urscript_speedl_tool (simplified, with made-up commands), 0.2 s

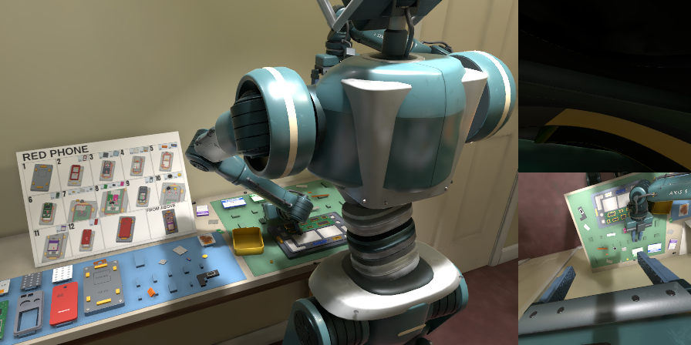R 207 291 1068, 0 100 0, -93 0 -37, 110. L 34 640 1074, -35 45 82, -92 0 -39, 22. Base. Camera 656, 0 44 90, 100 0 0

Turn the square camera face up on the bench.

right: speedl(in_tool([0.000, 0.000, 0.000, 0.00, 0.00, 0.00]), a=5)
right: rq_move(0)
left: speedl(in_tool([0.000, 0.000, 0.000, 0.00, 0.00, 0.00]), a=5)
left: rq_move(255)
set_base([0.000, 0.000, 0.00])
